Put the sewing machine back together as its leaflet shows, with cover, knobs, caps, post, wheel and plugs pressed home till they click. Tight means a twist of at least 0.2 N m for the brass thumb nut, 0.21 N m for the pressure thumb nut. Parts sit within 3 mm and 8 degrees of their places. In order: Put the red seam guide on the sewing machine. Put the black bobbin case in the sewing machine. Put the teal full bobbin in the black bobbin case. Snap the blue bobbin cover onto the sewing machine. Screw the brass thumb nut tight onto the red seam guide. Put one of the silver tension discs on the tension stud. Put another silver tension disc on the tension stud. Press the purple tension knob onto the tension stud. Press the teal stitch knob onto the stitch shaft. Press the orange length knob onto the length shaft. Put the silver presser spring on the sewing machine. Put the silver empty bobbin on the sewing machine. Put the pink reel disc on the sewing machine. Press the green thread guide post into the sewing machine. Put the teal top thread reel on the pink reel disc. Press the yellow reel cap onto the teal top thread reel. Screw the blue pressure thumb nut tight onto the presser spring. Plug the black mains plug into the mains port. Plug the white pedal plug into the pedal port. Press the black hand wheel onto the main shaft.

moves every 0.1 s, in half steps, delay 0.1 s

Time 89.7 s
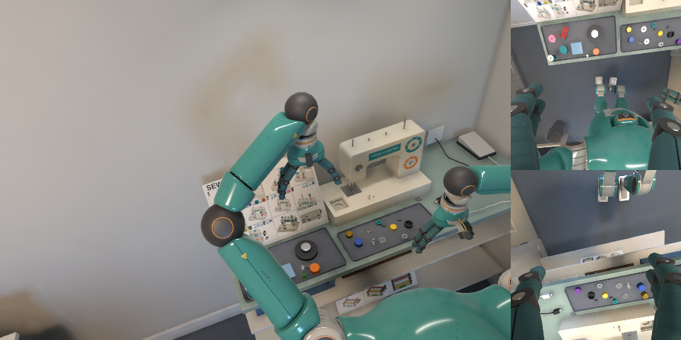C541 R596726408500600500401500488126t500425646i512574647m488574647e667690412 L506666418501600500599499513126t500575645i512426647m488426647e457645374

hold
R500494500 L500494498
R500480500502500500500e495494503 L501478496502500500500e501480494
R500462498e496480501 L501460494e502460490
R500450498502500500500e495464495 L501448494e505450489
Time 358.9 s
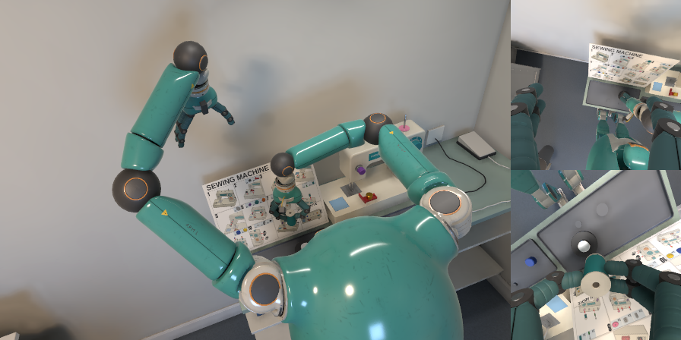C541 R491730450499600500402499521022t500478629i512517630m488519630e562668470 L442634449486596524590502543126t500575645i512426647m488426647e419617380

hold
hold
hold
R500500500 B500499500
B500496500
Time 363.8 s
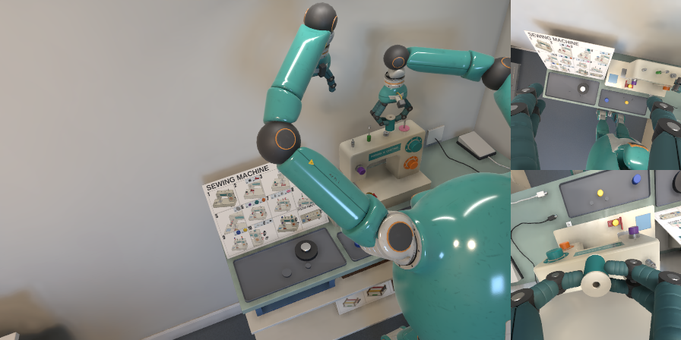C541 R587689512499600500401499485022t500479629i512517630m488519630e656650493 L515634472486596524590502544126t500575645i512426647m488426647e492617403

R563498606500480498500e518504500
R560500601500482500500e510510502
R547502575500486500500
R530502546502490499500
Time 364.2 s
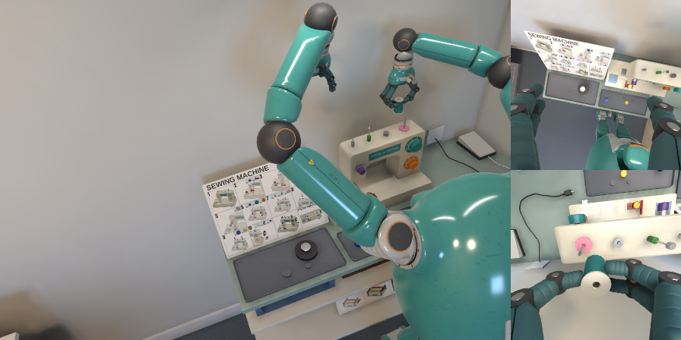C541 R598688531499600499404499474022t500479629i512517630m488519630e658651493 L515634472486596524590502544126t500575645i512426647m488426647e492617403

R513502524502494499500
R504500509
R501500502
hold
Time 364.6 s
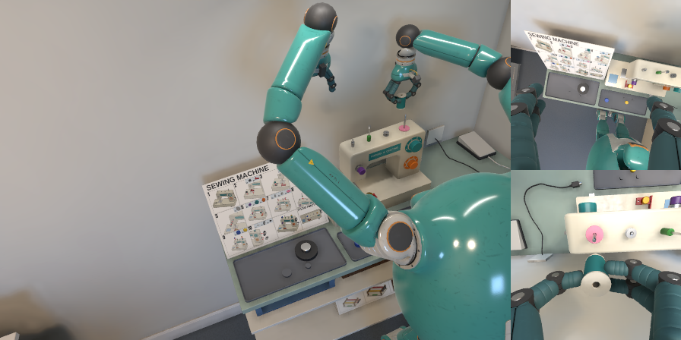C541 R601688536500600500405500470022t500479629i512517630m488519630e658652493 L515634472486596524590502544126t500575645i512426647m488426647e492617403

R500500500
hold
R500500498
R503500488
R508500477500500502500
R511502466
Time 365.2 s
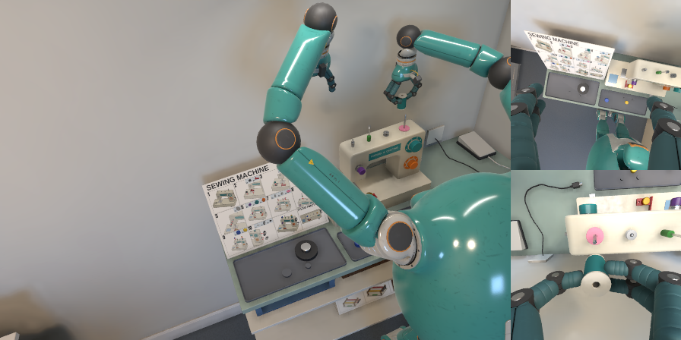C541 R601688534500600500405500470022t500479629i512517630m488519630e659651493 L515634472486596524590502544126t500575645i512426647m488426647e492617403

R511506462499500504500
R508508475
R504510491
hold
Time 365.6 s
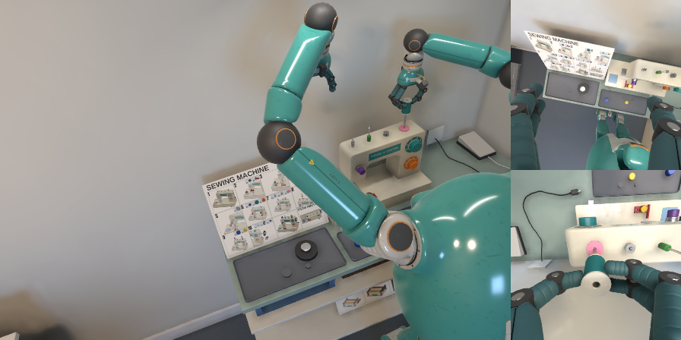C541 R604690528498600500405498470022t500479629i512517630m488519630e666652493 L515634472486596524590502544126t500575645i512426647m488426647e492617403

R500502500
hold
hold
R500502500
R500506500
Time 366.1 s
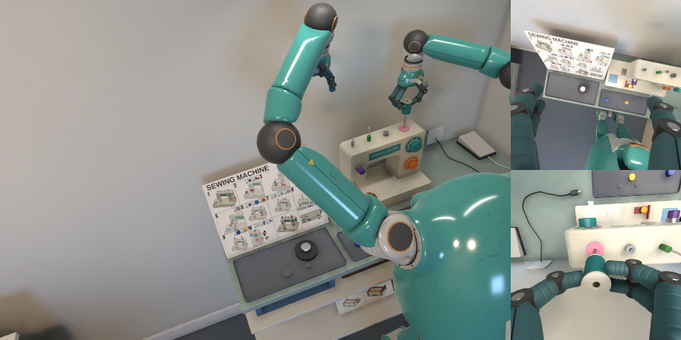C541 R604690528498600499405498470022t500479629i512517630m488519630e667653493 L515634472486596524590502544126t500575645i512426647m488426647e492617403

R500508500
R500510500
R500510500
R500510500
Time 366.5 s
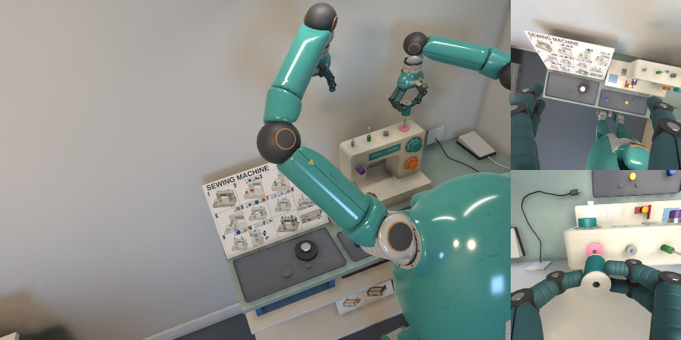C541 R604692528498600499405498470022t500479629i512517630m488519630e667654493 L515634472486596524590502544126t500575645i512426647m488426647e492617403

R500506500
hold
R500500500
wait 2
R500508500
R500516500
